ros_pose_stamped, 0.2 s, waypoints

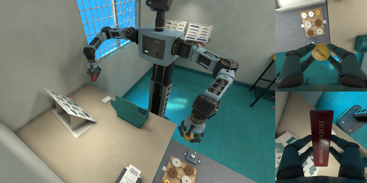R 398 -417 1068, -1 -4 -100, -69 72 -3, 40, tips 19 -27 131, 19 29 131, -19 28 131, -19 -28 131. L 491 481 1134, 1 0 -100, -4 -100 0, 30, tips 18 23 130, 19 -23 131, -19 -24 131, -19 24 131. Base. Camera 900 484 1711, -58 -47 -67, -63 78 0
right_pose: {position: {x: 0.3979, y: -0.4165, z: 1.0677}, orientation: {x: 0.373, y: -0.928, z: 0.018, w: 0.010}}
right_gripper: {position: 0.0400}
right_thumb: {thumb_x: 0.0188, thumb_y: -0.0274, thumb_z: 0.1306}
right_index: {index_x: 0.0186, index_y: 0.0288, index_z: 0.1309}
right_middle: {middle_x: -0.0186, middle_y: 0.0281, middle_z: 0.1307}
right_ring: {ring_x: -0.0186, ring_y: -0.0282, ring_z: 0.1308}
left_pose: {position: {x: 0.4914, y: 0.4808, z: 1.1343}, orientation: {x: 1.000, y: -0.020, z: 0.003, w: 0.001}}
left_gripper: {position: 0.0296}
left_thumb: {thumb_x: 0.0183, thumb_y: 0.0228, thumb_z: 0.1303}
left_index: {index_x: 0.0186, index_y: -0.0230, index_z: 0.1307}
left_middle: {middle_x: -0.0186, middle_y: -0.0241, middle_z: 0.1306}
left_ring: {ring_x: -0.0186, ring_y: 0.0236, ring_z: 0.1308}
base: {forward: 0.0000, left: 0.0000, turn_left: 0.000}

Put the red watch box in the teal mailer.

right_pose: {position: {x: 0.3975, y: -0.3483, z: 1.0613}, orientation: {x: 0.437, y: -0.899, z: 0.013, w: 0.012}}
right_gripper: {position: 0.0251}
right_thumb: {thumb_x: 0.0188, thumb_y: -0.0190, thumb_z: 0.1290}
right_index: {index_x: 0.0186, index_y: 0.0153, index_z: 0.1281}
right_middle: {middle_x: -0.0186, middle_y: 0.0148, middle_z: 0.1278}
right_ring: {ring_x: -0.0186, ring_y: -0.0153, ring_z: 0.1281}
left_pose: {position: {x: 0.4918, y: 0.4812, z: 1.1340}, orientation: {x: 1.000, y: -0.020, z: 0.003, w: 0.002}}
left_gripper: {position: 0.0151}
left_thumb: {thumb_x: 0.0187, thumb_y: 0.0152, thumb_z: 0.1285}
left_index: {index_x: 0.0196, index_y: -0.0101, index_z: 0.1267}
left_middle: {middle_x: -0.0176, middle_y: -0.0120, middle_z: 0.1275}
left_ring: {ring_x: -0.0176, ring_y: 0.0115, ring_z: 0.1277}
base: {forward: -0.0001, left: 0.0001, turn_left: 0.000}
